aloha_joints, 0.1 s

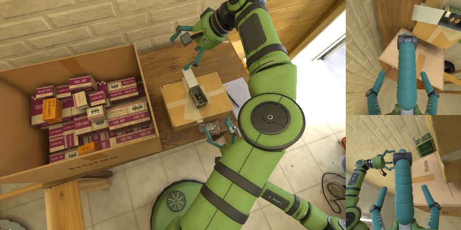R joints 44 9 -94 84 -90 -42 -136, 465 202 189, 58 77 28, 17 22 -96, 102. L joints 108 -13 113 48 34 80 151, 580 410 326, -14 51 -85, -6 -86 -51, 102. Torso joints 754. Camera 212 285 785, 32 13 -94, 44 -90 3
[1.883, -0.226, 1.966, 0.832, 0.588, 1.403, 2.633, 1.00, 0.767, 0.163, -1.649, 1.470, -1.567, -0.731, -2.375, 1.00, 0.754]

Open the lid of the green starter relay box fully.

done
